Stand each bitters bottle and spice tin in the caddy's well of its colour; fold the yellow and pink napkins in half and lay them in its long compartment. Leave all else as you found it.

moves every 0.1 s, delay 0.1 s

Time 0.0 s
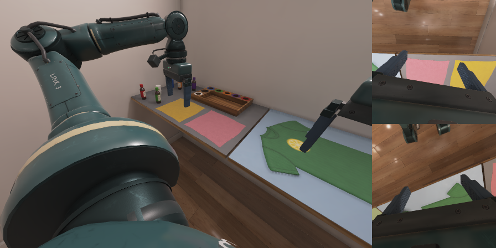C536 R565546277499600500445500583110e596502211 L493553360501600500445500583110e425510329

hold
B501501500
B502503500
B504507501
B506510501
B508514501
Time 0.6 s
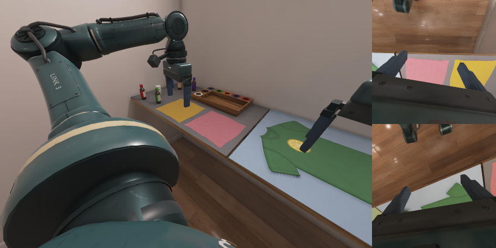C536 R565546277499600500445500583110e596502211 L493553360501600500445500583110e425510330

B510517501
B512520502
B514523502
B516526502
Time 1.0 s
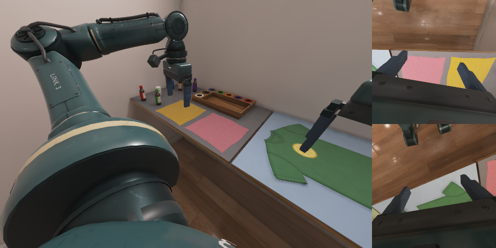C536 R565546277500600500445500583110e596502211 L493553360501600500445500583110e425510329

B517529502
B518531503
B520533503
B521534503
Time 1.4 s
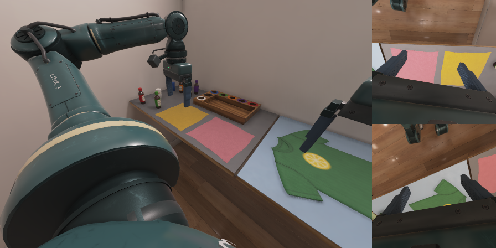C536 R565546277499600500445500583110e596502211 L493553360501600500445500583110e425510330

B522537503
B523539504
B523539504
B524540504
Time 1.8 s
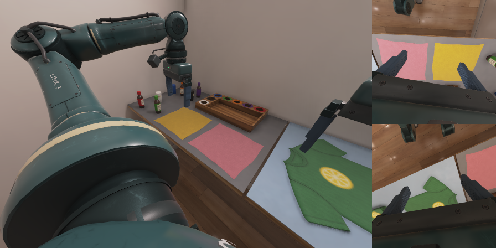C536 R565546277500600500445500583110e596502211 L493553360501600500445500583110e425510329

B525541503
B525541503
B525542503
B524541504
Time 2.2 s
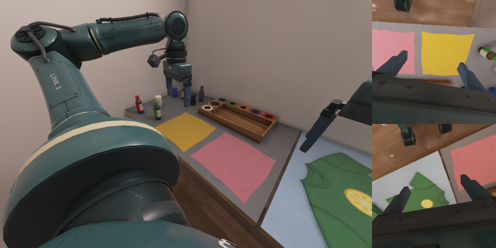C536 R565546277499600500445500583110e596502211 L493553360501600500445500583110e425510330

B524540504
B523539504
B523538503
B522537503
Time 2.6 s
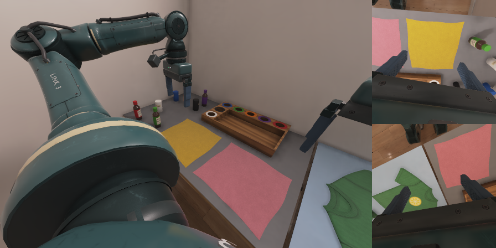C536 R565546277499600500445500583110e596502211 L493553360501600500445500583110e425510329

B521535503
B520533503
B519531503
B517528502
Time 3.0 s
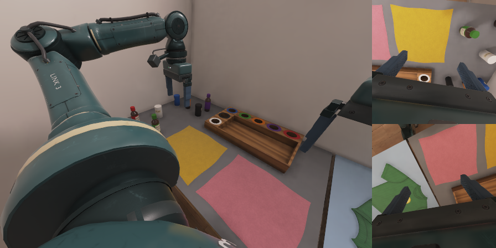C536 R565546277500600500445500583110e596502211 L493553360501600500445500583110e425510329

B515526502
B513523502
B512520502
B510517501
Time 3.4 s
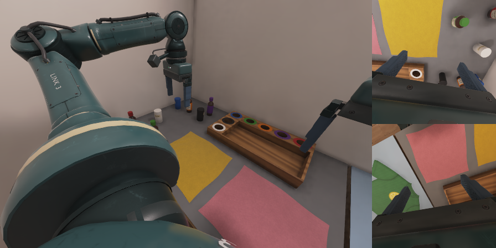C536 R565546277499600500445500583110e596502211 L493553360501600500445500583110e425510329

B509514501
B506511501
B504507501
hold
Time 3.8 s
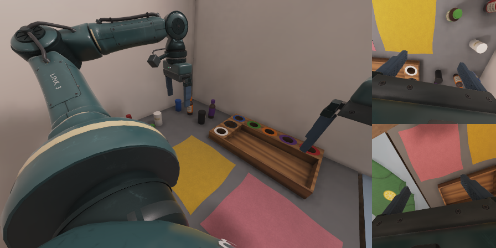C536 R565546277499600500445500583110e596502210 L493553360501600500445500583110e425510329

hold
hold
hold
hold
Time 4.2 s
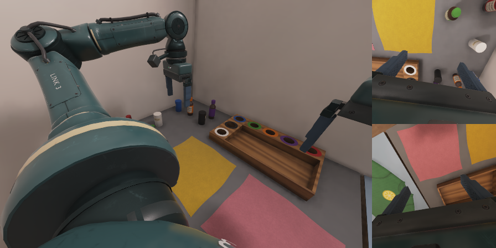C536 R565546277499600500445500583110e596502211 L493553360501600500445500583110e425510330

R504500492 L492502502501497499460
R509500482 L483505504503493498460
R516500470 L472508506505489497460
R520500462 L465510508506486496460
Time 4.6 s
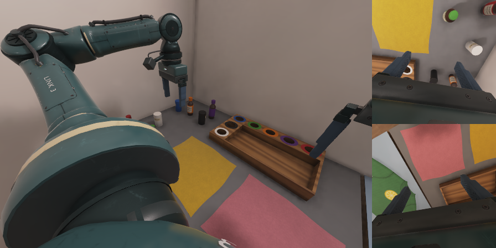C536 R568546273500600500445500583110e598502207 L489554361502600503440499580091e422512327

R523500456e514506454 L459513510507484496465e472499460
R523499454e512507451 L457513510507483496500
R524499454e509510451 L457513510507483496500
R525500454e507513451 L457513510507483495500
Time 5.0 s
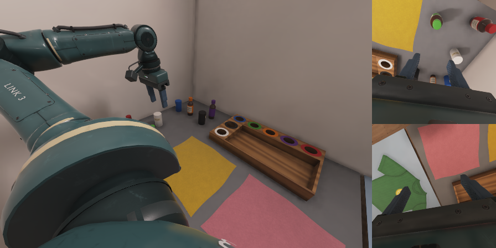C536 R577546254499600500445499583110e604505189 L472559365507599514423496564055e411512312

R524500454e504515451 L456513510508483496500e479520467
R524499454e501516453 L456512510508483496500e479533474
R524499454e498517453 L456514510507483496500e481538476
R524499454e495518454 L456513510507483496500e484540478
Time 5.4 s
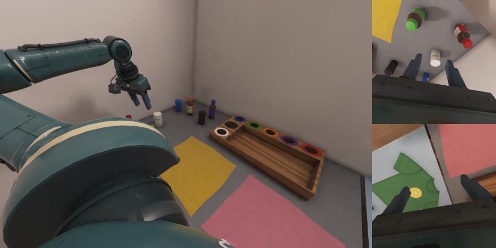C536 R587546235499600500445499583110e606511169 L454565369509596526410496543052e402520298

R523500455e492519458 L457512510507484496500e488537479
R523500458e490519462 L459512510507484496500e490534481
R518500467 L467510508506487497500e495527485
R513500476 L477507505504491498500e497520490
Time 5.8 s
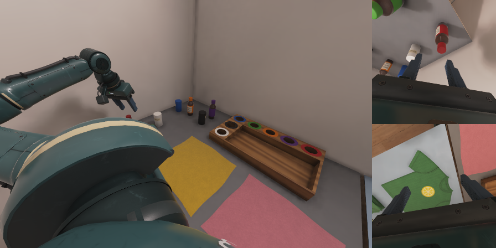C536 R596546217499600500445499583110e603519150 L436570373507592537402499521052e397535289

R507500488 L488503503502495499500e499508495
L496501501
hold
R500500500 L500500500
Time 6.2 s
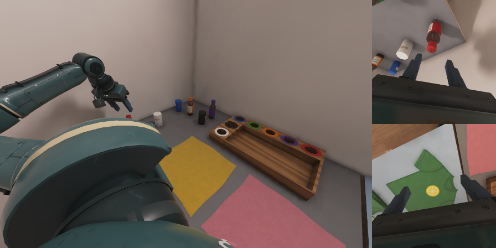C536 R599546212499600500445500583110e601522145 L432571374506591540401500515052e396540286

L501500500500500500495
L504505500
L507511501500500500495
L507519501
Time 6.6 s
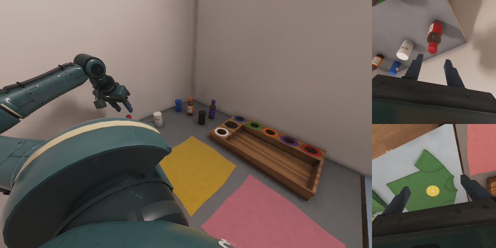C536 R599546212499600500445500583110e601522145 L433573374506591540401500515043e396540287

L505525501500500500495
L501525500
L500519500500500500495
L500511500
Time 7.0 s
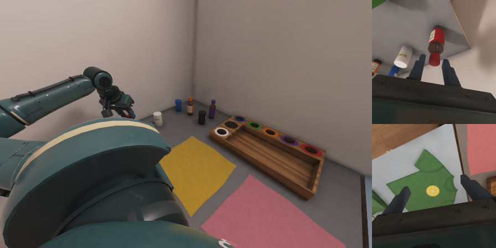C536 R599546212499600500445500583110e601522145 L434582375506591540401500515033e396542286

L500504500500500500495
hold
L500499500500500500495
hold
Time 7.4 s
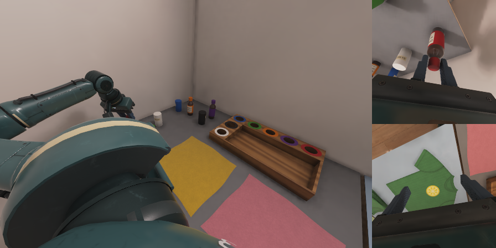C536 R599546212499600500445500583110e601522145 L434584375506591540401500515023e396543286

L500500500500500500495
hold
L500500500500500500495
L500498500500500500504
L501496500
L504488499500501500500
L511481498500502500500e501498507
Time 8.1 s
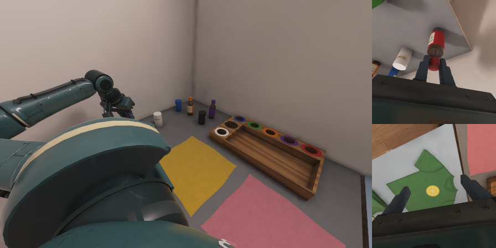C536 R599546212499600500445500583110e601522145 L434583375506591540401500515022e396542286

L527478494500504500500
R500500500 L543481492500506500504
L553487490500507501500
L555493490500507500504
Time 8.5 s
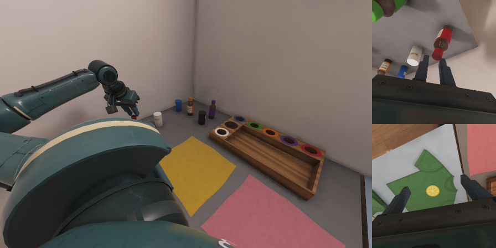C536 R599546212499600500445500583110e601522145 L445575373508591540402500520020e397540291

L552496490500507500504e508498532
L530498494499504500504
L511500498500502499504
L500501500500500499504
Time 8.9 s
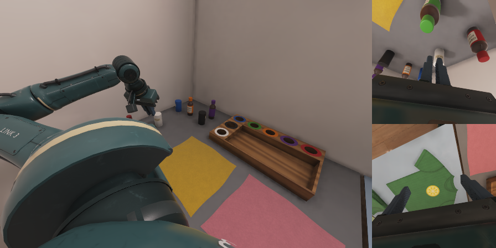C536 R599546212499600500445500583110e601522145 L464573369511591539404499528009e399539302

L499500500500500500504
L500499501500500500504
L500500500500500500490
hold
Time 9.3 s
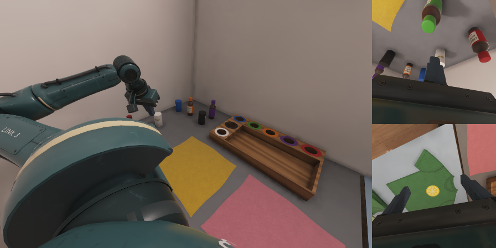C536 R599546212499600500445500583110e601522145 L464573369512591539404500528000e399539302

hold
L491499502500499500540
L481499504500498500540
L467499507500496500540
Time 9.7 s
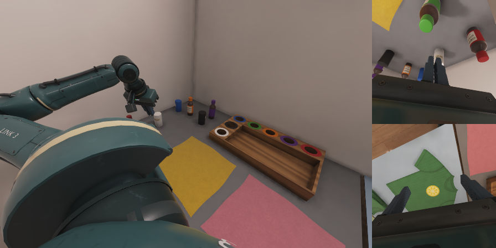C536 R599546212499600500445500583110e601522145 L462573369511591539404500528008e399539301

L458500509500495500533
L452500510500494500500
L453500509500495500500
L462500508500496500500e497507486
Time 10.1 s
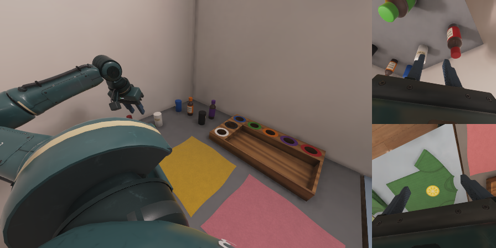C536 R599546212499600500445500583110e601522145 L445573373509591540402500521044e397540293

L474500506500497500500e498505491
L486500503e499501495
Le500499499
hold
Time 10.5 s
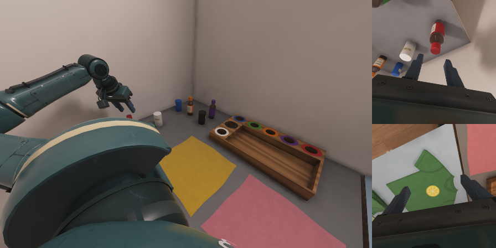C536 R599546212499600500445500583110e601522145 L435572375507591540402500517046e396541288

hold
hold
hold
L500505500500499500495
L501511499
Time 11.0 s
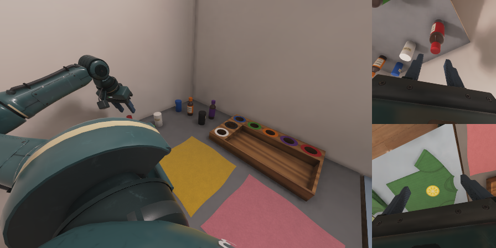C536 R599546212499600500445500583110e601522145 L435573375507591540401500517046e396541288

L501519499500500500495
L500523499
L500521499500500500495
L500515499
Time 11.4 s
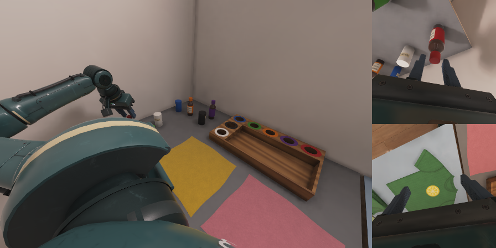C536 R599546212499600500445500583110e601522145 L435581375507591540401500517032e396543287

L500508499500500500495
L500502500
L500500500500500500495
hold
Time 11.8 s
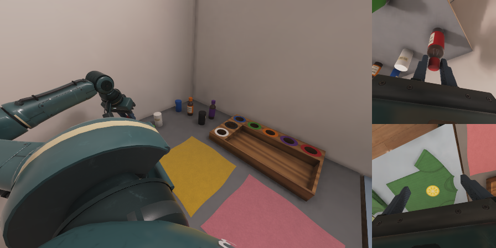C536 R599546212499600500445500583110e601522145 L435584374507591540401500517023e396544286

L500500500500500500495
hold
L500498500500500500495
L501496500500500500504
L504488499
L510481498500502500500e501499507
